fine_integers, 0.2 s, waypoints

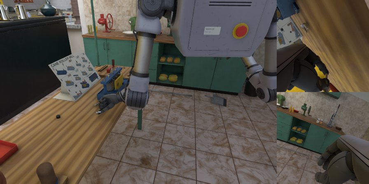R 458 -328 321, 38 15 -92, 87 -41 29, 14, tips 15 32 124, 22 61 125, 5 61 125, -11 40 66, -27 38 60. L 172 498 56, -73 62 -30, -68 -66 32, 0, tips 14 -36 124, 21 -57 126, 5 -45 63, -12 -42 56, -28 -40 51. Base. Camera -647 264 645, 88 0 -48, 1 -100 1
45772,-32802,32062,24907,16557,6135,1363,1509,3229,12400,2173,6127,12494,500,6056,12540,-1133,4033,6592,-2708,3779,5951,17194,49809,5645,-20566,11744,17177,0,1376,-3646,12405,2131,-5712,12557,500,-4493,6288,-1172,-4234,5615,-2763,-3963,5104,0,0,0

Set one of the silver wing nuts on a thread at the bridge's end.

45777,-32797,32064,24907,16556,6133,1365,1508,3237,12400,2213,6129,12494,500,6054,12543,-1143,4032,6602,-2739,3772,5885,16621,49949,5949,-19571,13366,18605,0,1869,-5365,11793,2030,-3993,11843,500,-4500,6286,-1161,-4238,5606,-2742,-3971,5097,-19,8,0
